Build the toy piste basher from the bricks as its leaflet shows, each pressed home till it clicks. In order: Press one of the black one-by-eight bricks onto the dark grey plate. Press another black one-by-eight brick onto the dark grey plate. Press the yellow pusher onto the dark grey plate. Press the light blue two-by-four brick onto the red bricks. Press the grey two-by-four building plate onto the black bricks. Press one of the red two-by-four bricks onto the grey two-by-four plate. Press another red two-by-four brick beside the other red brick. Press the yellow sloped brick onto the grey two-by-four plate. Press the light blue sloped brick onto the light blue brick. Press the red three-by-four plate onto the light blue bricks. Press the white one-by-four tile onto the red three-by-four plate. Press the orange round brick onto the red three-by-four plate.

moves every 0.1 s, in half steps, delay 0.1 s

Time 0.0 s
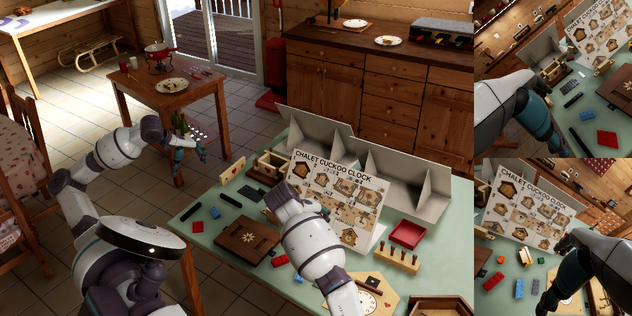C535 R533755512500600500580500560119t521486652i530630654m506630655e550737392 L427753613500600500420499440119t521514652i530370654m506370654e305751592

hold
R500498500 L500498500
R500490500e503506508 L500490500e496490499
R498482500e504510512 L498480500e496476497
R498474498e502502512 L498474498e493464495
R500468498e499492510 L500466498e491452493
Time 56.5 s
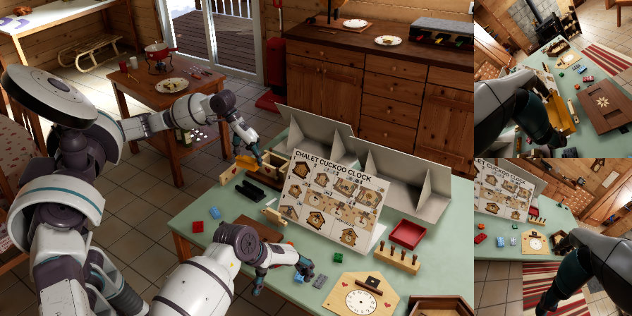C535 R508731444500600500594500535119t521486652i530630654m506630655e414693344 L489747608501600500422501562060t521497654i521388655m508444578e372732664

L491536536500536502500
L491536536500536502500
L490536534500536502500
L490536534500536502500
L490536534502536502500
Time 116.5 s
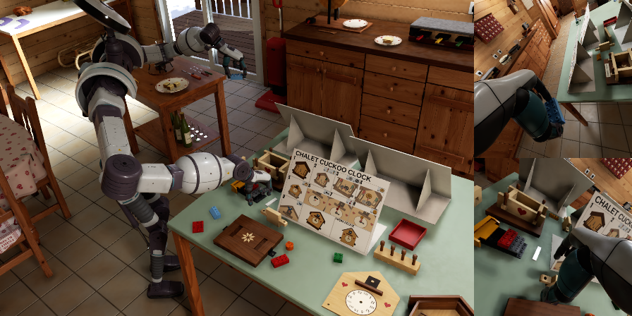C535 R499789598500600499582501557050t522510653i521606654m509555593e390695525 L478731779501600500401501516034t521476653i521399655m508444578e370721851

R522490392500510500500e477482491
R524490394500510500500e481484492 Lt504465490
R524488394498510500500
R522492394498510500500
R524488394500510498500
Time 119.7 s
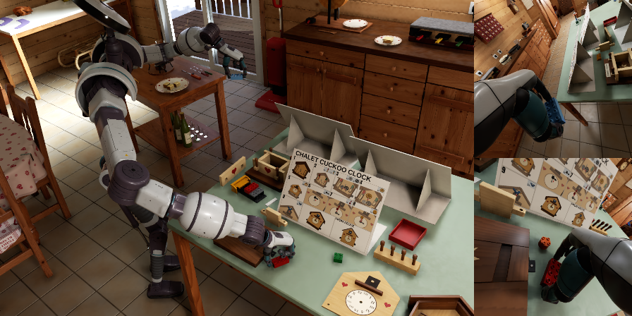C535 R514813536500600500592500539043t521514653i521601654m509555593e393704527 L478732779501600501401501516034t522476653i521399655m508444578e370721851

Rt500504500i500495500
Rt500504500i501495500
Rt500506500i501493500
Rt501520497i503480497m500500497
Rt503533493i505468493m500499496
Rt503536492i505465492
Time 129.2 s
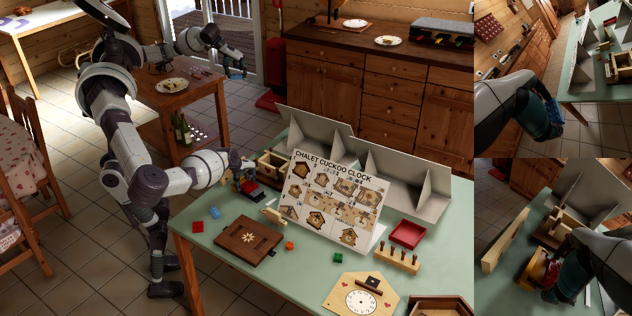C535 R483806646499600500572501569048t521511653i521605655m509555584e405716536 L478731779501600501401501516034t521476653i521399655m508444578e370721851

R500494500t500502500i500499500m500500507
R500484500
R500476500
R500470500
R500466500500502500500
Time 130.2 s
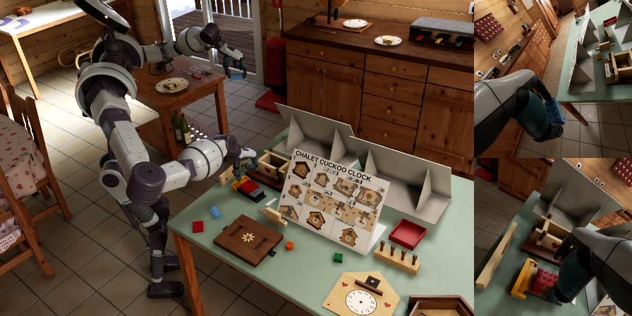C535 R485789647499600502580500560047t521512653i521604655m509555592e404711534 L478731779501600501401501516034t521476653i521399655m508444578e370721851

R584454523504536503500e553516533
R592466526504536501500e560522542
R597474527504536501500e563526550
R597480527504536501500
R599482527504536499500
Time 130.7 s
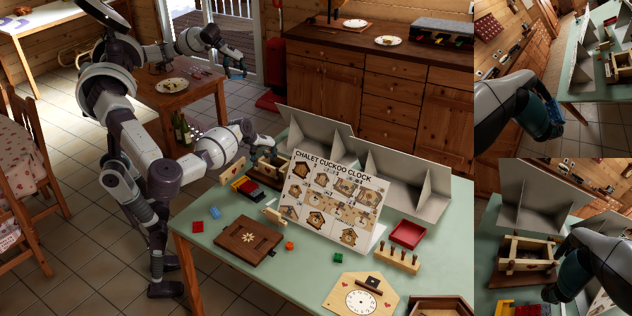C535 R508778654496600508595501531047t521512653i521604655m509555592e417716544 L478731779501600501401500516034t522476653i521399655m508444578e370721851

R597484527504536497500
R597484527504536497500e559522565
R597486527506536497500e559518567
R599486527506536497500e558516571
R597488527504536497500e559516577
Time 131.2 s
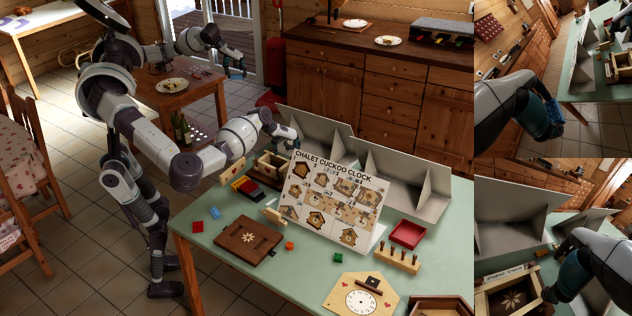C535 R537773662499599515600501495047t521512653i521604655m509555592e437723564 L478732779500600501401500516034t522476653i521399655m508444578e370721851

R599488527503536496500e557512581
R597500527503536496500e554512586
R592520526503538496500e548518588
R584540525503538496500e540522589
R563568520503536496500
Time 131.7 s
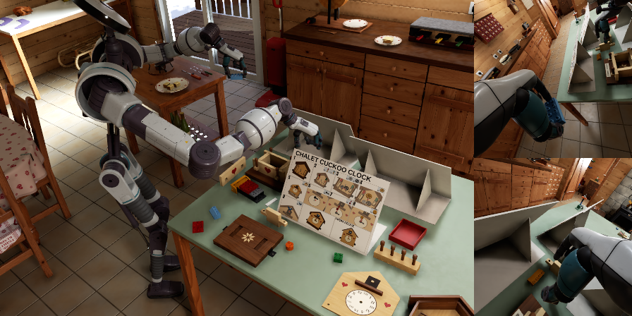C535 R562776669506598518592502462047t521512653i521604655m509555592e450727587 L478732779500600501401500516034t522476653i521399655m508444578e370721851

R544580514503534494500 Lt502464490
R521588507501532494500
R506582503501528494500e495538541
R500570500501522494500e494530529
R498560498501518496500e493526523
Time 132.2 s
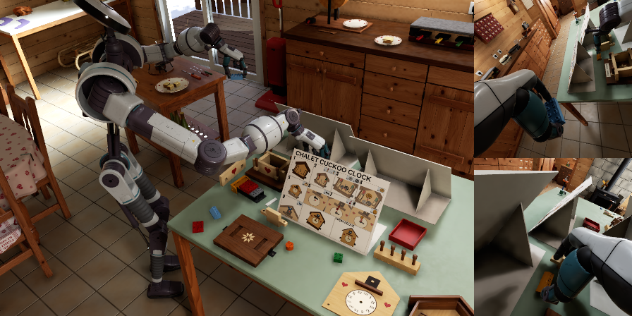C535 R568794671513597519580501440047t521512653i521604655m509555592e451735599 L478731779501600501401500516034t522476653i521399655m508444578e370721851

R498546500
R498534500
R500516500
hold
hold
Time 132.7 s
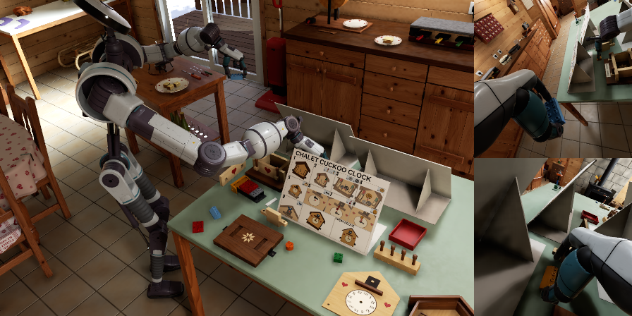C535 R568803671516597519576500435047t521512653i521604655m509555592e450739603 L478731779501600501401501516034t522476653i521399655m508444578e370721851

R499514496
R499526494498502500500
R499536496
R500536500
R500530500
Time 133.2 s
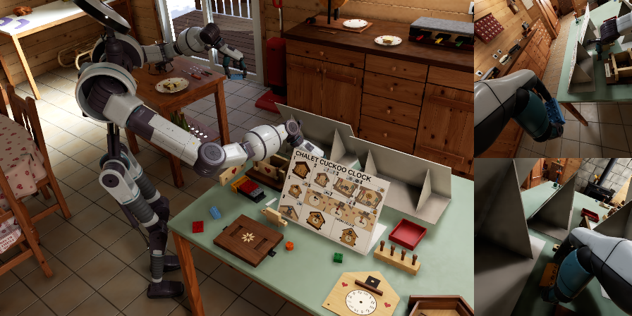C535 R568808670516597518576500435047t521512653i521604655m509555592e449741605 L478732779501600501401500516034t522476653i521399655m508444578e370721851

R500520498
R500508500
hold
R500502500
Rt500502500i500498500
Rt500505500i500495500
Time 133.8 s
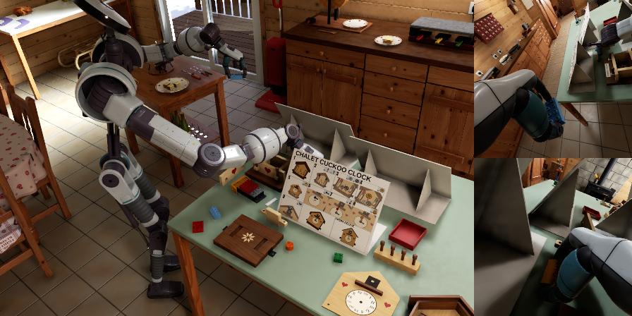C535 R568812670516597518576500435046t521512653i521604655m509555592e449743606 L478731779501600501401501516034t522476653i521399655m508444578e370721851

Ri500495500
Rt500505500i500495500
Rt500504500i500495500
Rt500504500i500495500
Rt501506500i501495500
Rt501520498i502482498m500499497
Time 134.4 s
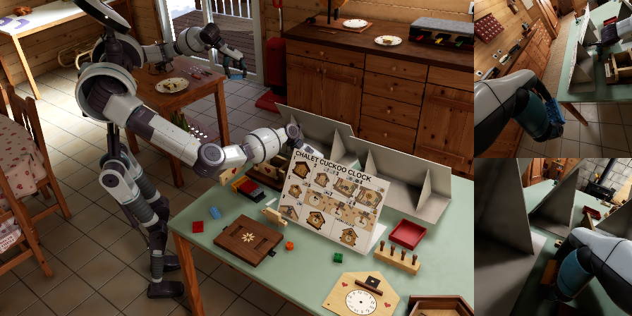C535 R568812670516597518576500435039t521516653i521597655m509555592e449743606 L478732779501600501401501516034t522476653i521399655m508444578e370721851

Rt502533493i504470493m500499496
Rt503537492i505466492
Rt503539491i506463490m500500496
Rm500500496
Rm500500496
Rm500500496
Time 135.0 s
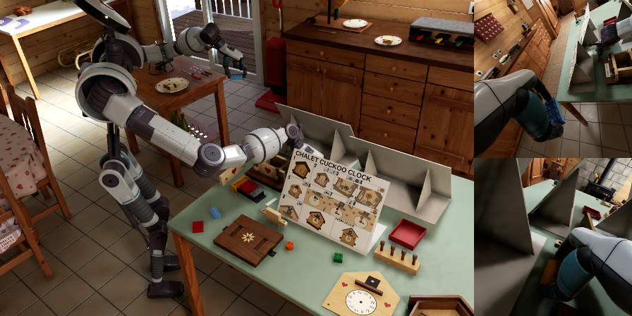C535 R568812670516597518576500434036t521518653i522595655m509554586e449743606 L478731779501600501401501516034t522476653i521399655m508444578e370721851

hold
R500498500m500500496
R500490500500498500500
R500478500500494500500e504486485
R502470500500486500500m500502498
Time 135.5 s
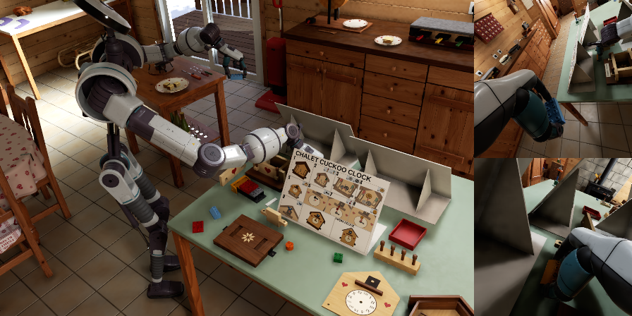C535 R568811670515597518576500435036t521518653i522595655m509554580e449742605 L478732779501600500401500516034t522476653i521399655m508444578e370721851

R502470500500476500500
R500472498500470500500
R500468498500466500500
R500464500502462502500
R500464500502462502500
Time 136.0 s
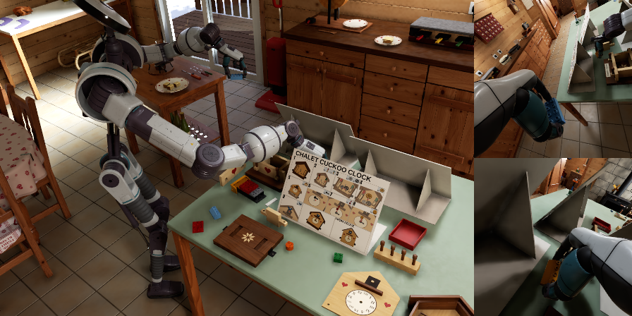C535 R568803670512597520588499453037t521518653i522595655m509556579e449738597 L478731779501600500401501516034t522476653i521399655m508444578e370721851

R498462498502462500500e499470460
R494462501502462500500e501468460
R492464499502462500500
R488468502502462502500
R486466502502462502500
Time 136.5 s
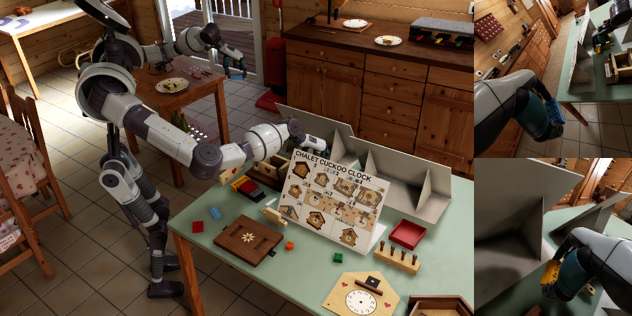C535 R566793670503597523599499490037t521518653i522595655m509556579e448730586 L478732779501600500401500516034t522476653i521399655m508444578e370721851

R482468502502462502500
R480472501500462502500
R478472503500462502500
R474476503502462502500
R472480504502462502500e498480482
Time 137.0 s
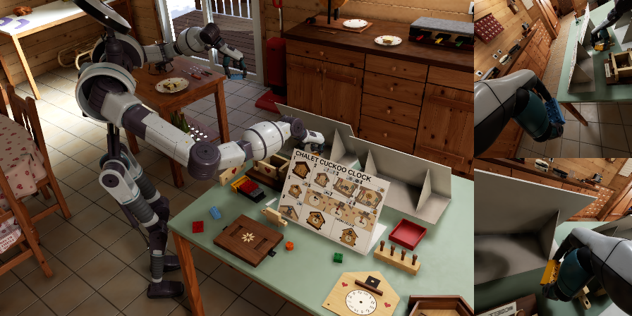C535 R561786671496597522598500521037t521518653i522595655m509556579e448725581 L478731779501600500401501516034t522476653i521399655m508444578e370721851

R472480504502462502500
R470480504502462500500
R466490505500462502500
R466490505500462502500
R469488506500462502500
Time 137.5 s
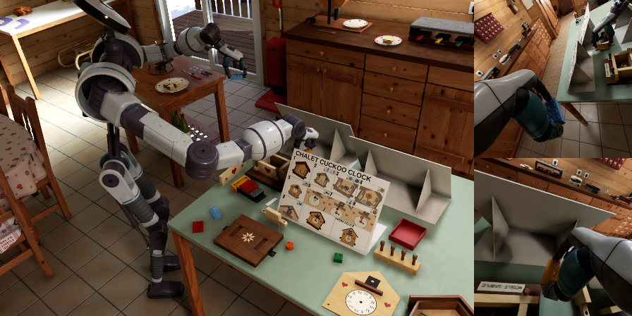C535 R552781672488597519583499556037t521518653i522595655m509556579e447722577 L478732779501600500401500516034t522476653i521399655m508444578e370721851

R466492505500462502500
R467494507501462504500
R466492505502462502500
R465492507502462502500
R464494503500462502500e507496509
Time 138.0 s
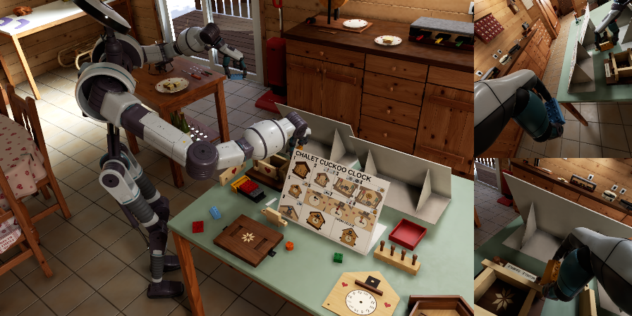C535 R544779673483597514562499579037t521518653i522595655m509556579e447722577 L478731779501600501401501516034t522476653i521399655m508444578e370721851

R466494503500460502500e510494511
R466492501500462502500
R464498499499462504500
R465494497498462502500
R465492497500462502500
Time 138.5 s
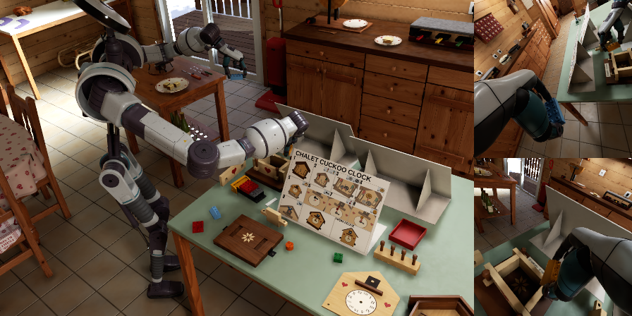C535 R533777672479598506528500596037t521518653i522595655m509556579e448722580 L478731779501600501401501516034t522476653i521399655m508444578e370721851

R465494495500462502500
R465494493500462502500
R466492490498462502500
R468494488498462502500e512490513
R468494488498462502500e512488511
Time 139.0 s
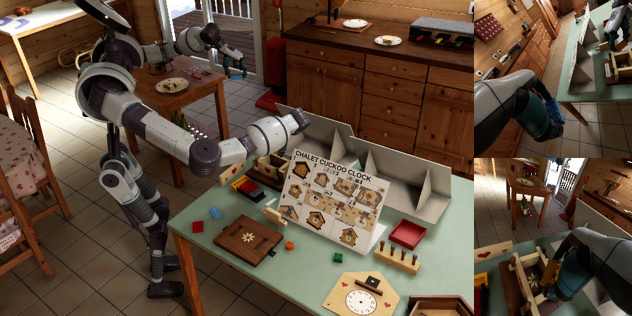C535 R525776670479598500497500600037t521518653i522595655m509556579e449722581 L478731779501600501401500516034t522476653i521399655m508444578e370721851

R468492486500462502500e510490511
R470494484500462502500e510494511
R471494480498462502500e509492509
R471496480498462502500
R473492477498462502500
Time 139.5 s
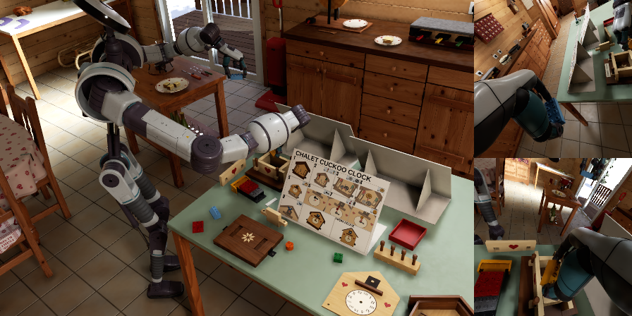C535 R517774665480598492463500593037t521518653i522595655m509556579e451720583 L478732779500600501401500516034t522476653i521399655m508444578e370721851

R473492477498460502500
R474494475498462502500
R476494475498462502500
R476492473498462502500
R476492473498462502500e506486499
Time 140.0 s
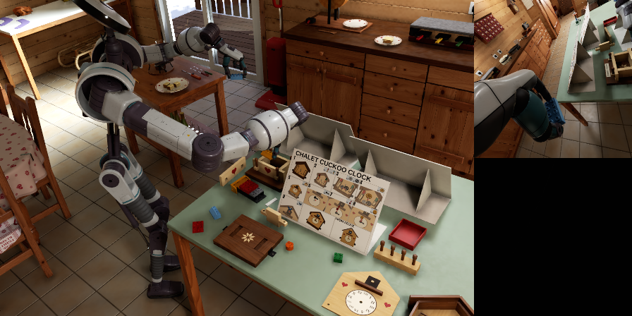C535 R510772659484598486433500575037t521518653i522595655m509556579e452718583 L478732779501600501401501516034t522476653i521399655m508444578e370721851

R478494473498462502500e507474493
R478496473500462502500e509464491
R478496471500462502500t505538491e507460489
R480498470498462500500e507458489
R478502471498462500500e507460489
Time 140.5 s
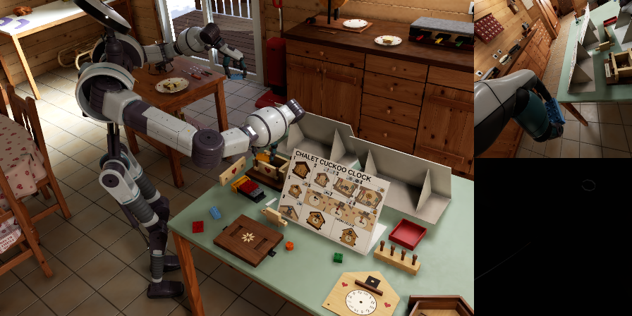C535 R505771651490598481412500547037t521518653i522595655m509556579e453711580 L478731779501600501401501516034t522476653i521399655m508444578e370721851

R478502471500462502500e505462489
R480502472500462502500e503460490
R480506472500464500500e503460492
R480514472498464500500e503464492
R482516474498462500500e505464493
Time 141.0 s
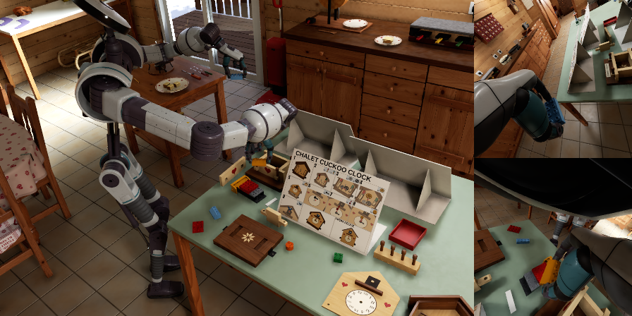C535 R499773642498598479401500511037t523518653i522595655m509556579e454698576 L478732779501600501401500516034t522476653i521399655m508444578e370721851

R483520478500462502500e506466497
R485522480500464502500e504466499
R488526483500464500500e506466503
R488532487500462500500e509472507
R490534489500462500500e507488507
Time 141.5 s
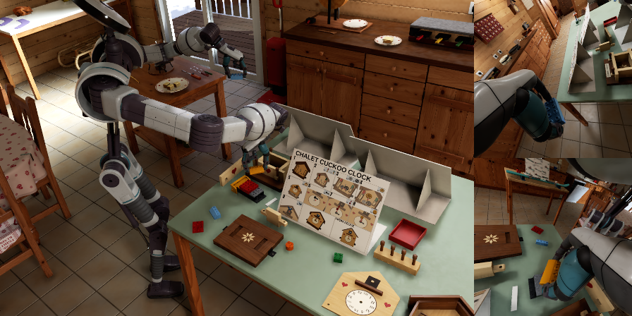C535 R495778637504598479402500479037t523518653i522595655m509556579e455691576 L478731779501600501401501516034t522476653i521399655m508444578e370721851

R495530493500464500500t502538491e503498506
R495534495500464500500e503506508
R496536497500464500500
R498532498500468500500
R498528500500472500500
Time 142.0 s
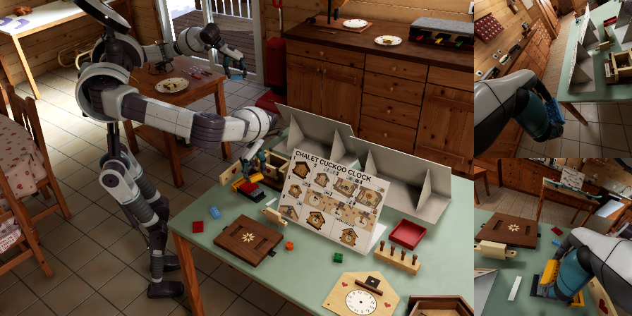C535 R494788635511598482415500447037t522518653i522595655m509556579e456691578 L478732779501600501401500516034t522476653i521399655m508444578e370721851

R498524502500476498500
R498522500500480498500
R500524500
R500526500
R500518500500500500500
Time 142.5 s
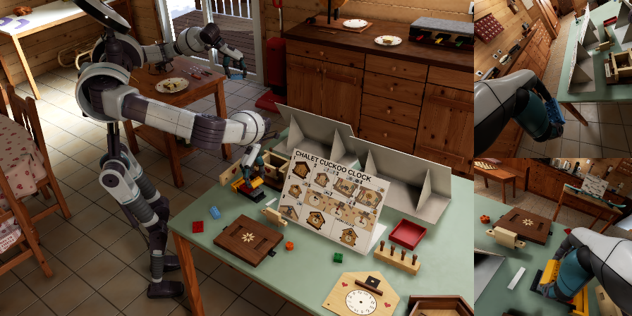C535 R494795635515598485427500432037t522518653i522595655m509556579e457694579 L478731779501600501401501516034t522476653i521399655m508444578e370721851

hold
hold
hold
hold
hold
R499508496
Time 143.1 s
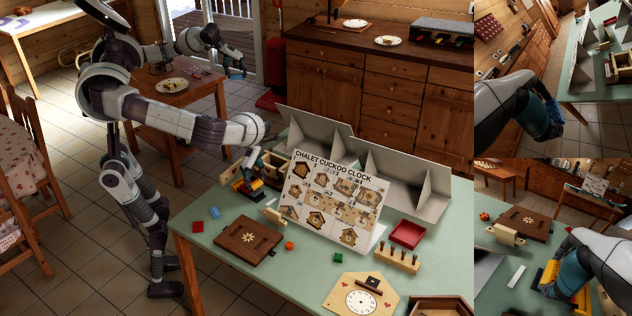C535 R494797635515598485427500432037t522518653i522595655m509556579e457694579 L478731779501600501401501516034t522476653i521399655m508444578e370721851

R497516494500498500500
R495524495
R498524498e503506508
R500522500
R500514500
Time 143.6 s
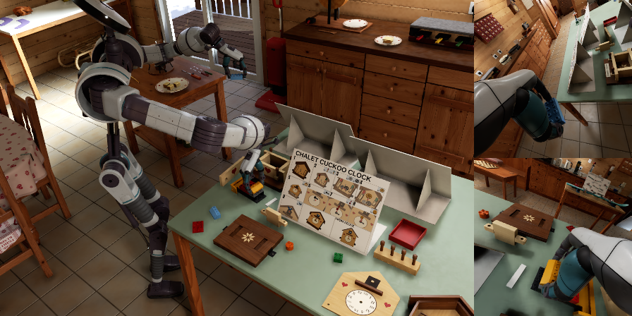C535 R493801634515598485428500431037t522518653i522595655m509556579e457696580 L478731779501600501401500516034t522476653i521399655m508444578e370721851

R498508500
R500502500
hold
hold
R498502500500498500500
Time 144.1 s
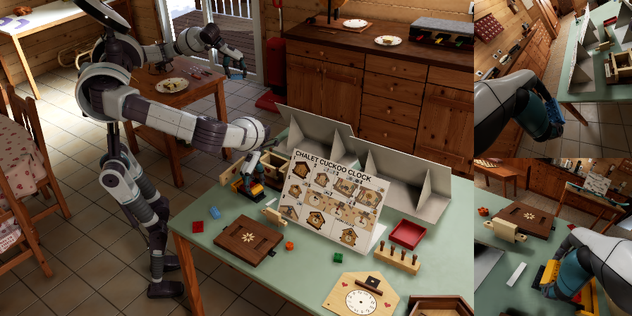C535 R493803634515598485428500431037t522518653i522595655m509556579e457697581 L478731779501600501401501516034t522476653i521399655m508444578e370721851

R498502502
hold
R498500502
R498502502
R500504500
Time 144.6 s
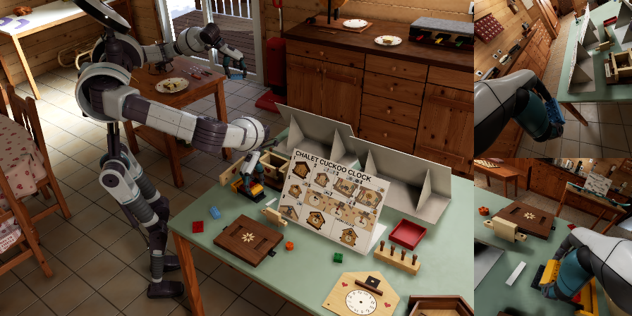C535 R493804635515598485428500430037t522518653i522595655m509556579e457697581 L478731779501600501401501516034t522476653i521399655m508444578e370721851

R500504500
R500506500
R500512500
R502518498
R502524498
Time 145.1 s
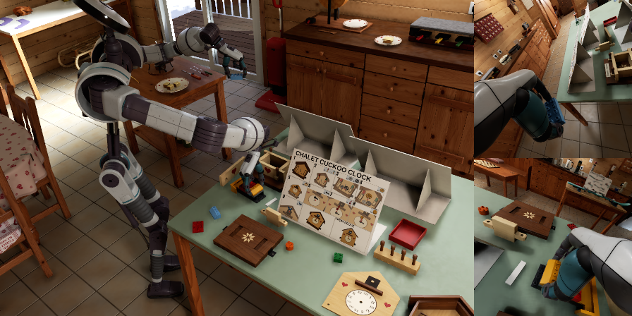C535 R493804635515598485428500430037t522519653i522595655m509556579e457697581 L478731779501600501401501516034t522476653i521399655m508444578e370721851

R502526498
R502524498
hold
R502524498
R502522498
R502516498
R502508498
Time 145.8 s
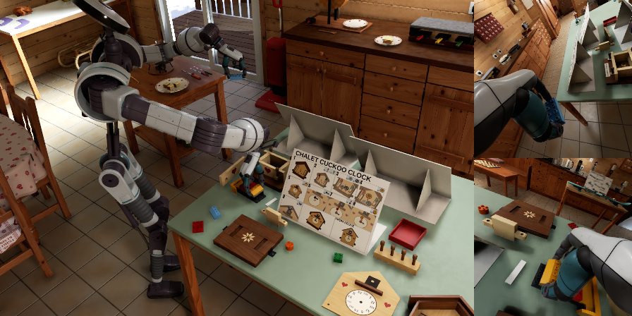C535 R493805635516598485428500430037t523519653i522595654m509556579e457698581 L477732779501600500401500516034t522476653i521399655m508444578e370721851

R502504498
R502500498
hold
hold
hold
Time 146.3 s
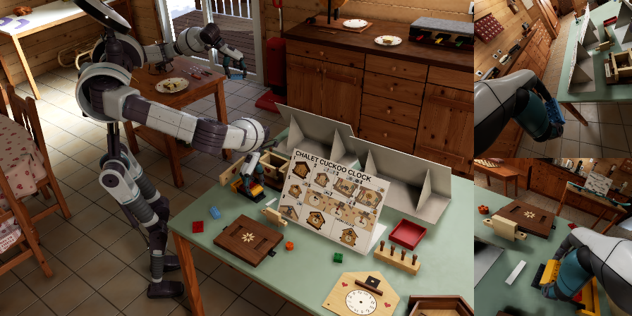C535 R493805635515598485428500430037t522518653i522595654m509556579e457698581 L478731779501600501401501516034t522476653i521399655m508444578e370721851

R500500500
Rt502529494i504472494
Rt500510499i501490499
Rt500499500i500501500
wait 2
R500502500t501500500i500501500
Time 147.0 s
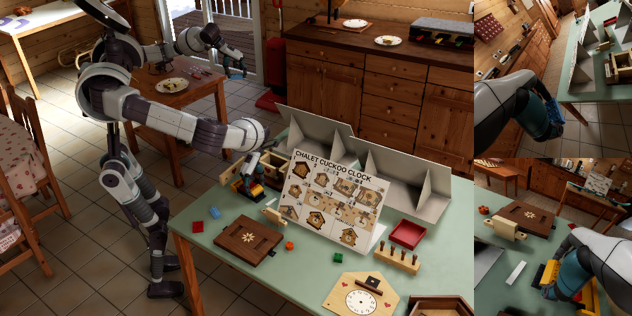C535 R493805634515598485428500430040t522516653i522598655m509556579e457698581 L478731779501600501401501516034t522476653i521399655m508444578e370721851

Rt500498500i500502500
Rt500494500i500506500m500499504
Rt499494500i500507500m500498508
Rt499497500i499504500m500498509
R500500500t499500500m500499509
R500494500m500500506
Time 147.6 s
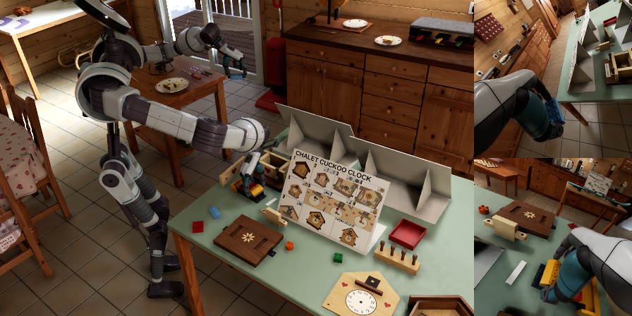C535 R493805634515598485428500430048t522511653i521604655m509554587e457698581 L478731779501600501401501516034t522476653i521399655m508444578e370721851

R500484500t500501500
R500476500t500501500m500501502
R500472500
R498472500500502500500
R500472498500506500500e501482496
